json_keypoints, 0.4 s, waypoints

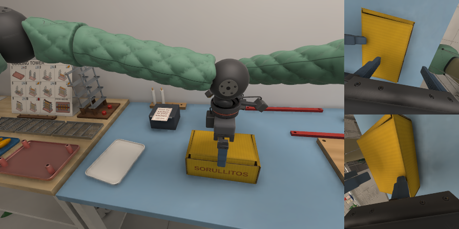R 833 -154 894, -57 -4 -82, 82 6 -57, 0. L 701 -133 939, 4 1 -100, -100 -7 -4, 108. Camera 304 -144 1310, 78 30 -55, 30 -95 -9
{"right": {"points": [902.0, -149.6, 992.5, 825.0, -154.4, 900.1, 841.3, -153.2, 888.6]}, "left": {"points": [695.9, -133.5, 1059.1, 637.2, -137.3, 936.4, 765.1, -127.8, 942.1]}}

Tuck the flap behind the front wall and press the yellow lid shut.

{"right": {"points": [899.6, -149.8, 983.4, 822.9, -154.5, 890.7, 839.3, -153.3, 879.2]}, "left": {"points": [658.1, -137.1, 1026.4, 594.4, -141.4, 906.2, 722.4, -132.0, 906.6]}}
